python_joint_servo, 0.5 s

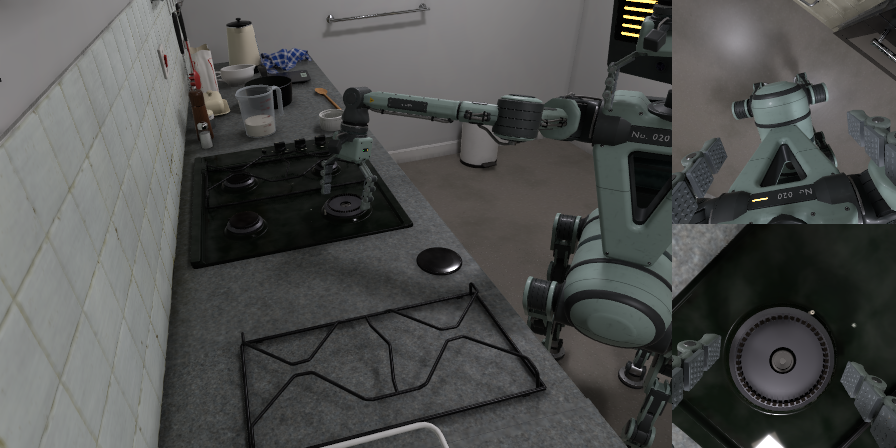R joints 109 4 89 82 87 87 105, 512 -615 29, 27 -6 -96, -21 -98 0, 116. L joints 152 13 -98 89 -29 98 -104, 330 -51 261, 0 0 -100, 0 -100 0, 116. Torso joints 287. Camera 1359 -59 614, -69 -48 -54, -53 85 -7
right.servo_j([1.900, 0.078, 1.561, 1.429, 1.516, 1.526, 1.834])
right.gripper.move(0.116)
left.servo_j([2.660, 0.219, -1.715, 1.552, -0.512, 1.711, -1.811])
left.gripper.move(0.116)
torso.move(0.287)

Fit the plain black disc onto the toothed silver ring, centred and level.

right.servo_j([1.941, -0.090, 1.513, 1.423, 1.394, 1.633, 2.001])
right.gripper.move(0.108)
left.servo_j([2.660, 0.218, -1.715, 1.551, -0.512, 1.712, -1.811])
